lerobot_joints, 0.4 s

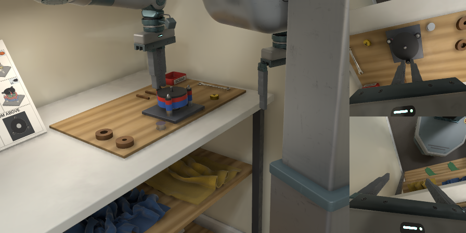R joints 5 38 -22 121 39 -106 36, 415 -317 31, 0 0 -100, 0 100 0, 128. L joints 74 11 -97 78 76 -77 89, 626 -7 93, 0 0 -100, -33 94 0, 17. Torso joints 806. Base. Camera -481 466 486, 83 -39 -39, -45 -89 -7
{"right_j1.pos": 5.5, "right_j2.pos": 38.1, "right_j3.pos": -21.7, "right_j4.pos": 120.8, "right_j5.pos": 39.1, "right_j6.pos": -106.3, "right_j7.pos": 36.2, "right_grip.pos": 100, "left_j1.pos": 73.7, "left_j2.pos": 10.9, "left_j3.pos": -97.1, "left_j4.pos": 77.9, "left_j5.pos": 76.0, "left_j6.pos": -76.7, "left_j7.pos": 89.1, "left_grip.pos": 14, "t1.pos": 806.3, "forward.pos": 0.0, "left.pos": 0.0, "turn_left.pos": 0.0}

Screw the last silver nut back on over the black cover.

{"right_j1.pos": 5.5, "right_j2.pos": 38.1, "right_j3.pos": -21.7, "right_j4.pos": 120.8, "right_j5.pos": 39.1, "right_j6.pos": -106.4, "right_j7.pos": 36.2, "right_grip.pos": 100, "left_j1.pos": 70.5, "left_j2.pos": 11.1, "left_j3.pos": -92.0, "left_j4.pos": 77.8, "left_j5.pos": 72.4, "left_j6.pos": -80.5, "left_j7.pos": 145.4, "left_grip.pos": 14, "t1.pos": 806.1, "forward.pos": 0.0, "left.pos": -0.1, "turn_left.pos": 0.0}
